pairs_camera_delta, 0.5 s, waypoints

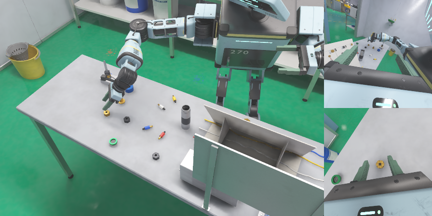R -287 -22 1386, -61 61 51, -16 -72 67, 54. L 463 -190 1074, -98 -5 22, 16 -82 55, 110. Camera 1073, -6 -67 -74

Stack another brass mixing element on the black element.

R: position x=-4 y=+41 z=+42 rotation rx=-0.1 ry=-0.2 rz=-0.1 | L: position x=+0 y=+0 z=+0
